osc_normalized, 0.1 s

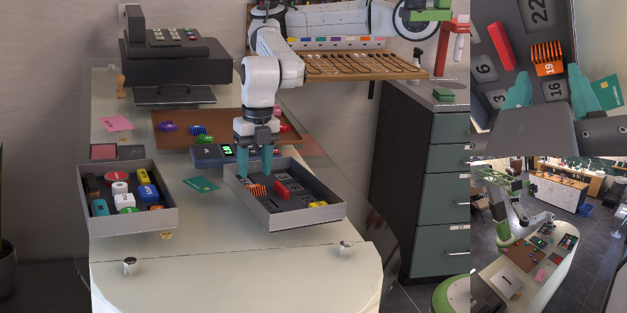R 762 160 1069, 0 0 -100, 98 17 0, 46. Base. Camera 1082 1466 1660, -19 -90 -38, -98 19 3

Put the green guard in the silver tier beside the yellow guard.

[0.018, -0.079, 0.007, -0.001, -0.002, -0.119, -0.15, 0.000, 0.000, 0.000]
